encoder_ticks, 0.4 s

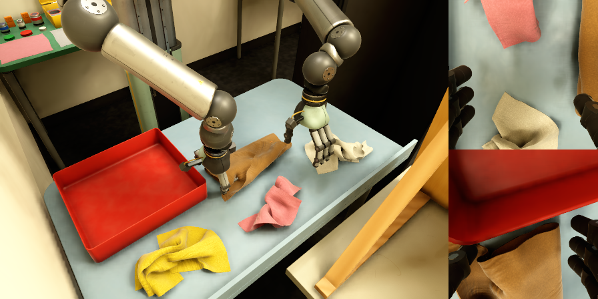R joints 62 16 -102 55 -66 5 -43, 481 -122 35, -27 13 -95, -95 12 29, 95, tips 0 -57 145, 23 55 147, 0 55 147, -23 55 147. L joints 46 14 -48 57 -71 -46 105, 609 101 102, 12 -10 -99, -99 -2 -12, 104, tips 0 63 145, 23 -59 147, 0 -59 147, -23 -59 147. Torso joints 915. Base. Camera 973 -440 714, -58 41 -70, 60 80 -2
2753,2231,890,2669,1293,2101,1557,95,0,-57,145,23,55,147,0,55,147,-23,55,147,2574,2209,1496,2695,1237,1528,3245,104,0,63,145,23,-59,147,0,-59,147,-23,-59,147,915,0,0,2048

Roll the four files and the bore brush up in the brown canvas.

2751,2222,886,2647,1288,2114,1550,97,0,-59,145,23,55,147,0,55,147,-23,55,147,2584,2178,1471,2620,1325,1548,3175,92,0,52,146,23,-54,147,0,-54,147,-23,-54,147,915,0,0,2048
